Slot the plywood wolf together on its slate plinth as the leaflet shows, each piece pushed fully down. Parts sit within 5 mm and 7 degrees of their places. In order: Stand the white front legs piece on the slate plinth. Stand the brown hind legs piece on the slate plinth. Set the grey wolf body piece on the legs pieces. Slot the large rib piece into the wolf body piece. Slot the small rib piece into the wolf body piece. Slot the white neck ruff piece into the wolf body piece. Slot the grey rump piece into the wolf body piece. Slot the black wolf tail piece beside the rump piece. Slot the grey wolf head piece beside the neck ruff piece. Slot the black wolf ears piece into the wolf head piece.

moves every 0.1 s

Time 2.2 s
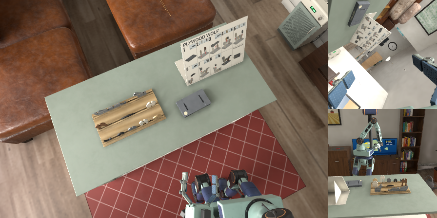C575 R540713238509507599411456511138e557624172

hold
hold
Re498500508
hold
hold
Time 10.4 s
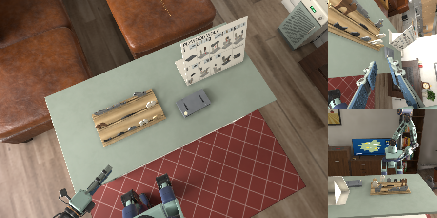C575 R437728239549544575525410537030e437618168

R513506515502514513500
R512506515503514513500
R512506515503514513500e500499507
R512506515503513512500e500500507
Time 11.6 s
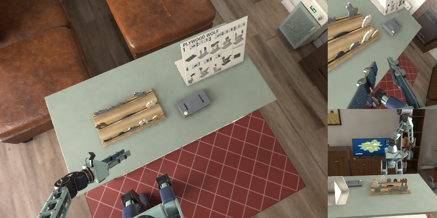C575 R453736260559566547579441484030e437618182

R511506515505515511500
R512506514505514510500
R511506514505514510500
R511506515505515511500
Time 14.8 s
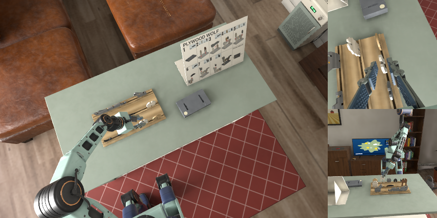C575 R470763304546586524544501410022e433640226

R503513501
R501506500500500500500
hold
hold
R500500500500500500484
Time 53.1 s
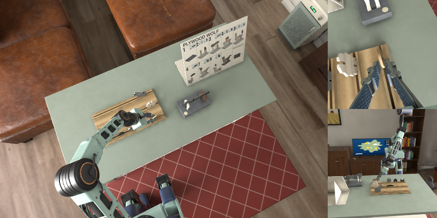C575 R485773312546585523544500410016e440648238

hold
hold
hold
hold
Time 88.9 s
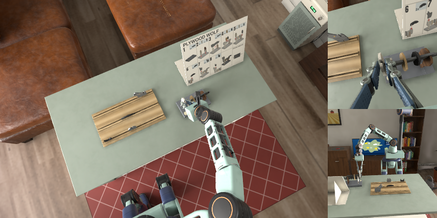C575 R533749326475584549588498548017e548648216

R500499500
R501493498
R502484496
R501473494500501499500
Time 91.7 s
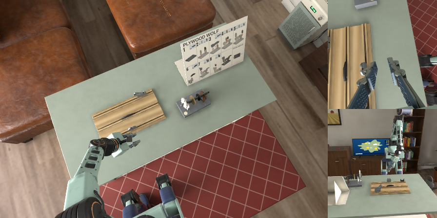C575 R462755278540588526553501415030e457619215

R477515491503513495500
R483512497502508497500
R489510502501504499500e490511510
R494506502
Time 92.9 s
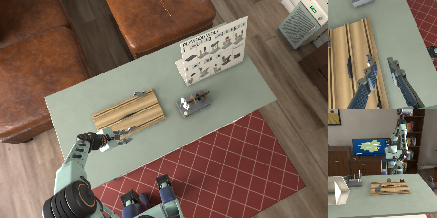C575 R451760285546586523544501410030e446629223

R487506526
R491512522
R495517518
R500521511
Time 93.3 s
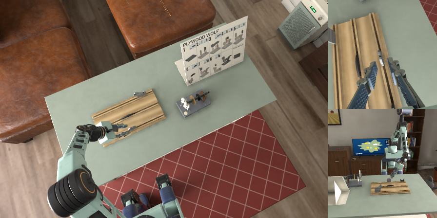C575 R448766294546586523544501410030e443637230

R503522505500499500486
R504517501
R503512501
hold
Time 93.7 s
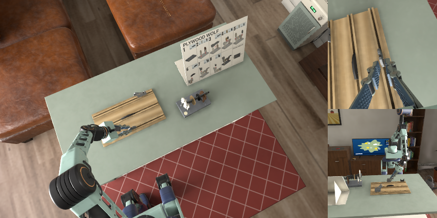C575 R449773295546586523545500410016e441642233

R500502500
hold
R500500500500500500484
hold
hold
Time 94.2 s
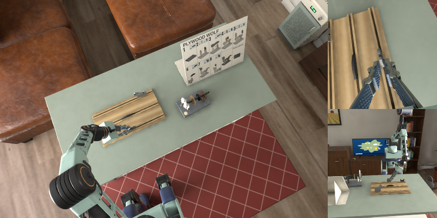C575 R449773295546586523545501411009e440642233

hold
hold
hold
hold
hold
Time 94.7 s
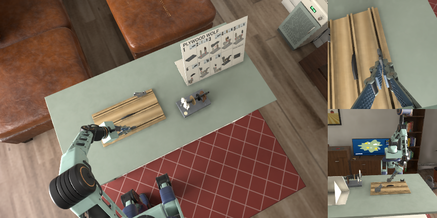C575 R449773295546586523545501410005e440642233

R500492500
R502483500500499501500e510487495
R510474499499496502500e521476491
R521469499498491504500e531469486
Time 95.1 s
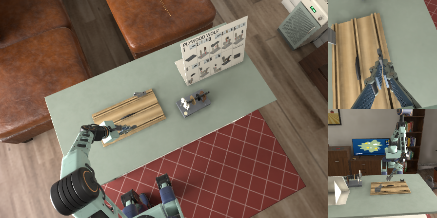C575 R452765295543587525549501413005e445636231

R533468499497487506500e542464483
R543470498495484506500e549465481
R547475498495483506500e551471481
R549478498495484505500
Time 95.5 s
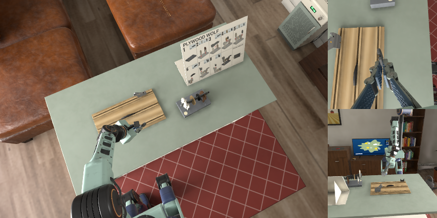C575 R471753294529591528568501427005e465622223

R551479497495483504500
R551481497495483504500
R551482499495483503500
R552483501496483502500
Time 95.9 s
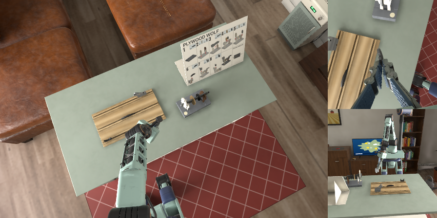C575 R490745293519594528583500444005e485615215

R553484505497483502500
R552485508497483501500
R553485512498482500500
R553486515500482500500e540507495
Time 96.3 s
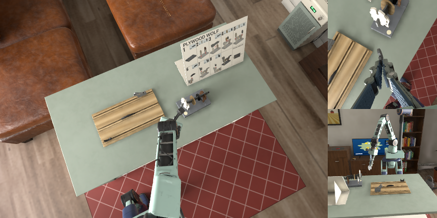C575 R516737297509596527595499469005e501615210

R551488519501482500500
R550489524502482499500
R547491529503483499500
R545492532504483499500
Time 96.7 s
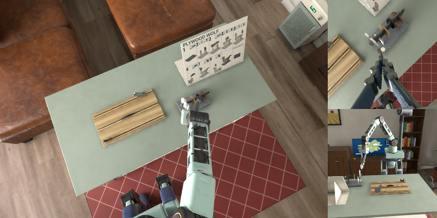C575 R538733308503595531600499495005e518621211

R543494535506483499500
R540495538507483500500
R538497540507483501500
R537501540507483501500
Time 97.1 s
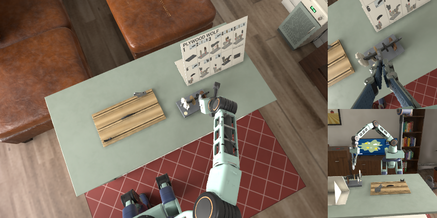C575 R555731324493592538598499521005e535635217

R537506540508483501500e536553518
R536510539509483501500
R531519532509485502500
R522525524508488502500
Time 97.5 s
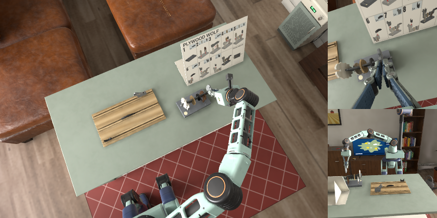C575 R569738339479588544590499544005e548661228

R512523514505493501500
R505517506
R501509502
hold
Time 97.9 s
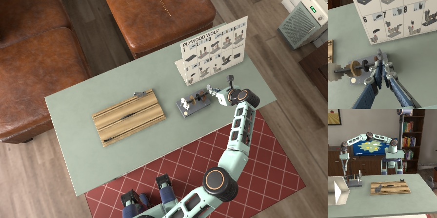C575 R571744341477586545588498548005e549671231

R500500500
hold
hold
hold
R500501500
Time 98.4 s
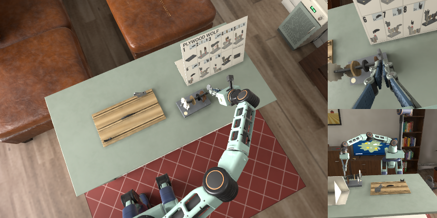C575 R571744341477586545588498548005e549671231

R500502500500499500500
R501503500
R500504500
R500505500
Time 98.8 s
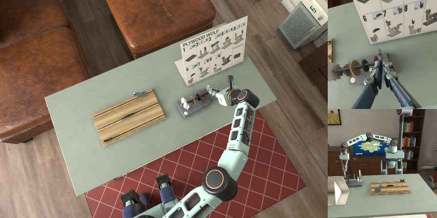C575 R571746341477586545588498548005e549672232

R500506500
R501506500
R500505500
R500504500
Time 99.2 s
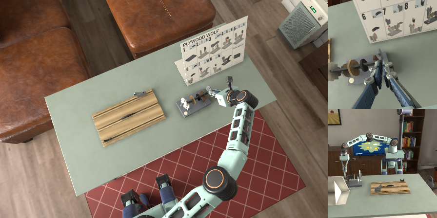C575 R571748341477586545588498548005e549673232

R500505500
R500505500
R500505500
R500506500
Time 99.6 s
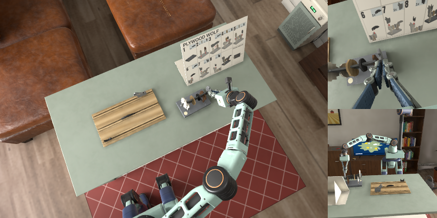C575 R571750341477586545588498548005e550674232

R500506500
R500505500
R500505500
R500505500
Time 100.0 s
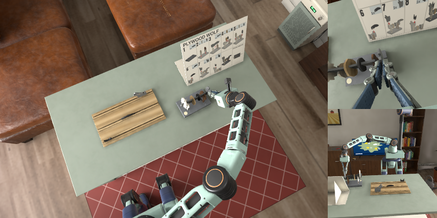C575 R571753341477586545588498548005e550675232

R500506500
R500505499
R500505500
R501505500
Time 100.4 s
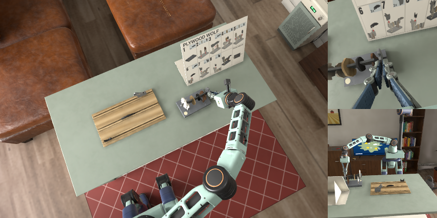C575 R571755341477586545588498548005e550676232

R500505500
R500505500
R500505500
R500506500
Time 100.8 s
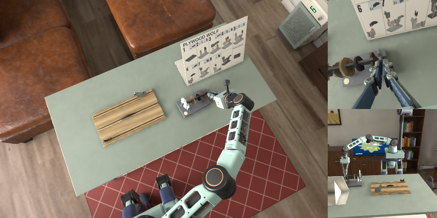C575 R571757341477586545588498548005e550678233

R500506500
R500504500
hold
hold
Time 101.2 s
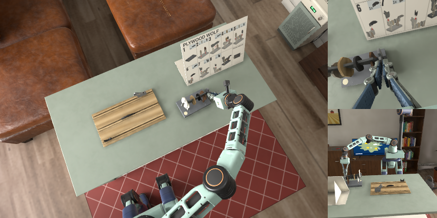C575 R572758341477586546588498548005e550678233

R500500500500500500500
hold
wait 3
R500500500
hold
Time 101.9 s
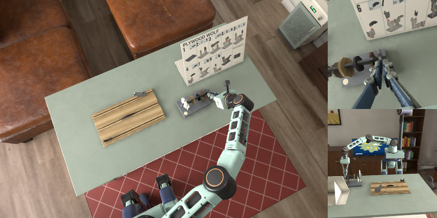C575 R572758341477586546588498548005e550678232

hold
hold
R500500500500500500511
hold
hold
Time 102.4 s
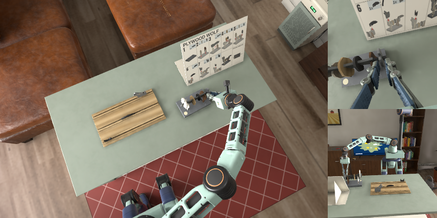C575 R572758341477586546588498548017e550678232

hold
R500498500
R500493498
R500486495499500500500
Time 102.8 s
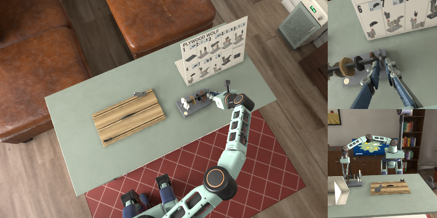C575 R572756341477586546588498548017e551677232

R497476490498502501500
R492473485495504501513
R485482480491507502500
R479495477487510502500
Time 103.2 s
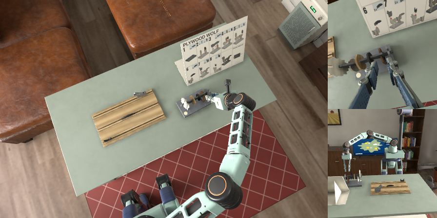C575 R567747333479589539591504540029e550665228

R477502475485512502500
R476503474486513501500
R476504473486514499500
R476505473487514498500
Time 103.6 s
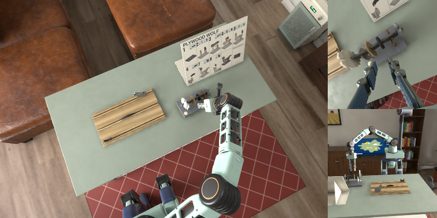C575 R557748322486596525598510519030e543652227

R475505473488514498500
R474506472488514497500
R473506473489515495500e475478503
R471507473490515494500
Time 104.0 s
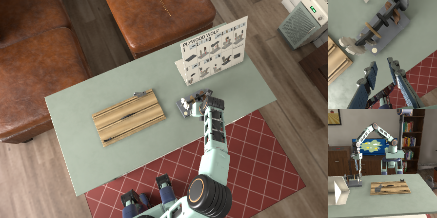C575 R547750312494599513600507499030e532641227

R469507473491516494500
R467507475492516493500
R466507478493516492500
R464508479495516491500
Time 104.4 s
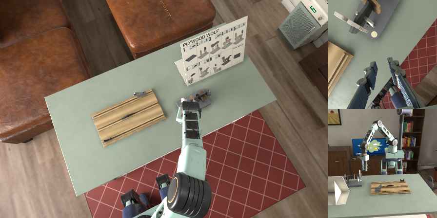C575 R531754300507600502596493471030e518632229

R460508481497516490500
R459508484499515490500
R457508487500515490500
R455508490502516490500e458497508
